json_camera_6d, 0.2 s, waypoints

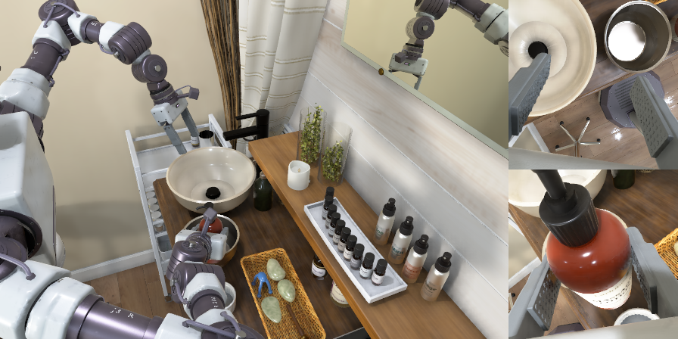R -108 156 1026, 13 -15 98, 99 11 -11, 59. L -185 -78 1128, 37 79 49, -28 59 -75, 80. Camera 972, 1 -78 -63
{"right": {"position": [-0.108, 0.156, 1.026], "rotation": [0.087, -0.984, -0.158, 0.988, 0.105, -0.114], "gripper": 0.059}, "left": {"position": [-0.185, -0.078, 1.128], "rotation": [0.888, -0.139, -0.438, -0.279, 0.595, -0.754], "gripper": 0.080}}

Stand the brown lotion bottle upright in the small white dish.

{"right": {"position": [-0.099, 0.193, 1.001], "rotation": [0.070, -0.986, -0.154, 0.993, 0.084, -0.086], "gripper": 0.050}, "left": {"position": [-0.186, -0.078, 1.129], "rotation": [0.888, -0.140, -0.437, -0.278, 0.595, -0.754], "gripper": 0.080}}
